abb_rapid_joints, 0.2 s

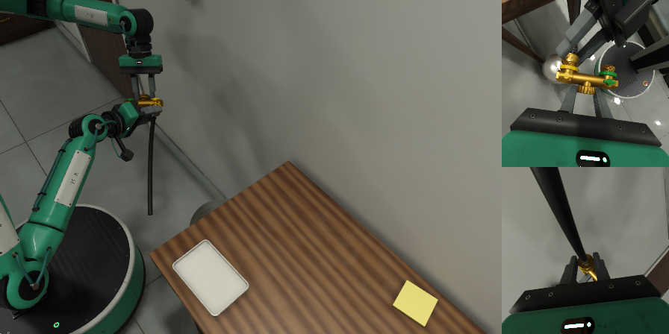R joints -14 25 -29 129 -22 -46 -23, 477 -149 128, 90 18 -40, -44 40 -81, 30. L joints 56 15 -73 90 -100 83 -61, 491 -74 128, -28 -34 -90, -78 63 0, 33. Torso joints 704. Camera 183 -947 891, 39 48 -78, 77 -63 0
T_ROB_R: MoveAbsJ [-13.6,25.1,-29.4,128.8,-22.1,-46.1,-22.5], vmax, fine, tool0;
T_ROB_R: g_MoveTo 30.4;
T_ROB_L: MoveAbsJ [55.6,15.1,-72.9,90.5,-100.4,83.1,-60.8], vmax, fine, tool0;
T_ROB_L: g_MoveTo 33.0;
Set_torso [704.4];

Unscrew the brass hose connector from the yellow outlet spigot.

T_ROB_R: MoveAbsJ [-18.8,20.1,-27.9,124.6,-44.7,-34.6,-21.8], vmax, fine, tool0;
T_ROB_R: g_MoveTo 17.1;
T_ROB_L: MoveAbsJ [55.5,15.3,-72.8,90.6,-100.5,83.0,-60.9], vmax, fine, tool0;
T_ROB_L: g_MoveTo 17.4;
